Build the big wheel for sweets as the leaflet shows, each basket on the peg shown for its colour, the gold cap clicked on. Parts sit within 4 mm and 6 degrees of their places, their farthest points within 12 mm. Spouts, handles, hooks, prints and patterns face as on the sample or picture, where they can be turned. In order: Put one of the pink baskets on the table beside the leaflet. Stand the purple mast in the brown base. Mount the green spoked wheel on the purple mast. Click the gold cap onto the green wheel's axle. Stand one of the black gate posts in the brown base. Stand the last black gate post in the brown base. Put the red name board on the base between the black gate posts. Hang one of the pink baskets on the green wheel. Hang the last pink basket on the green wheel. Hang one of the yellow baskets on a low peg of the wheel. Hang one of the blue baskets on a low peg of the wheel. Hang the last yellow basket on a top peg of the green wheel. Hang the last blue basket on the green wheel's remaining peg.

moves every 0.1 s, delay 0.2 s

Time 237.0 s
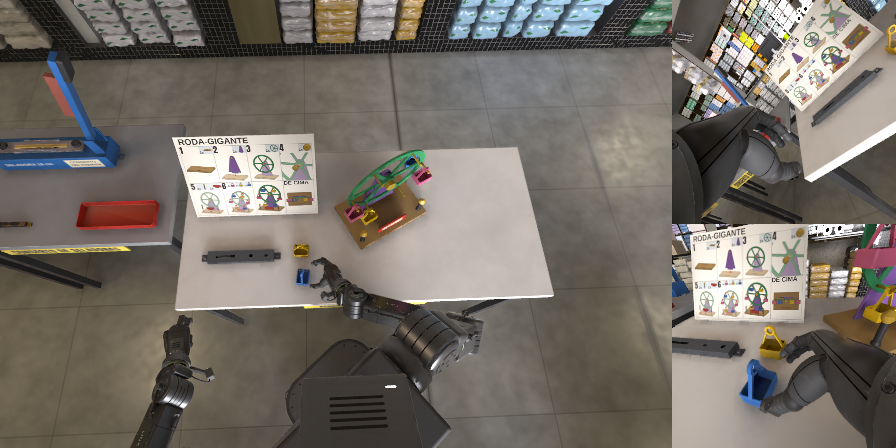C569 R481794319429571506509500600060t513503605i520575605m506576606r492533555l482532550e578746269 L398766274482593533514536408028t513481604i520441605m505440605r492466555l482468550e398711167

R484516501
R490511500
Re494502505
hold
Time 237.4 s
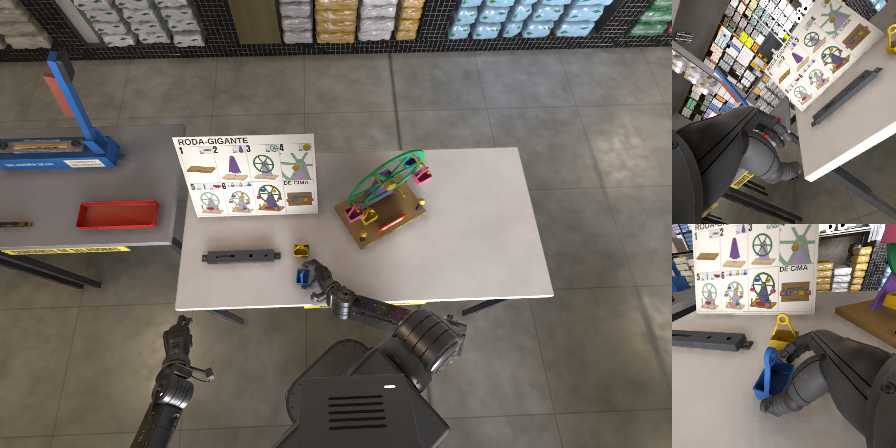C569 R475801320429571506509500600060t513503605i520575605m506576606r492533555l482532550e571749268 L398766274483593533514536408028t513481604i520441605m505440605r492466555l482468550e398710167

Rt500501500i500498500m500497500
Rt500507500i500492500m500492500
Rt500510500i500488500m500488500
Rt500510500i500488500m500488500
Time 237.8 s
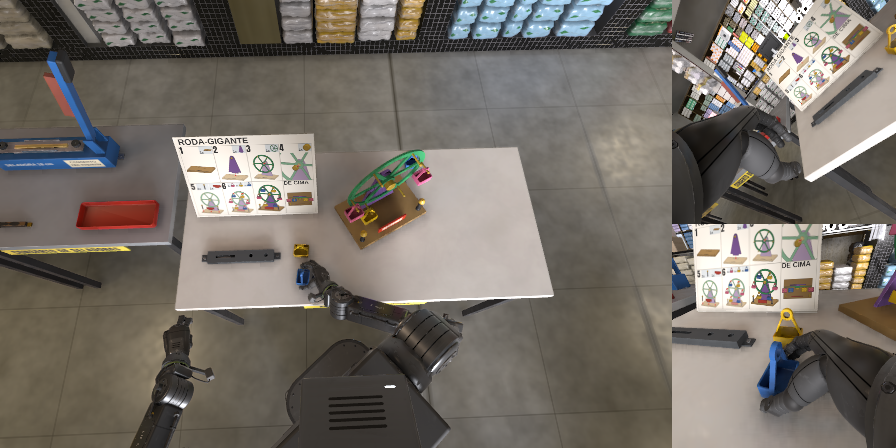C569 R474802319429571506509500600058t513504605i520574605m506574606r492533555l482532550e571749269 L398766274483593533514536408028t513481604i520441605m505440605r492466555l482468550e398711167

Rt500499500i499500500m500497500
Rt500505500i499500500m499499499r500500499
Rt500512499i499498499m499498498r500500498l500501498
Rt501514498i500496499m500496498r500500497l501500498
